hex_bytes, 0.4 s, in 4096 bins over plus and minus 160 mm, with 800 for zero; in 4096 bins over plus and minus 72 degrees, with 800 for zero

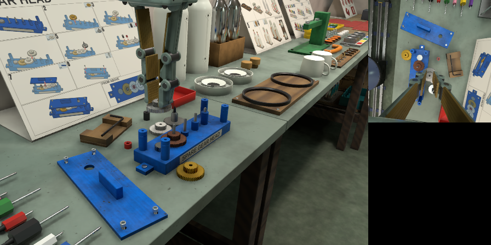R -40 221 610, 2 100 -1, -81 2 59, 21. Base. Camera 331, 2 42 91, 100 -4 0

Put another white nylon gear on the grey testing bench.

8749149FF800800800EAB800800800
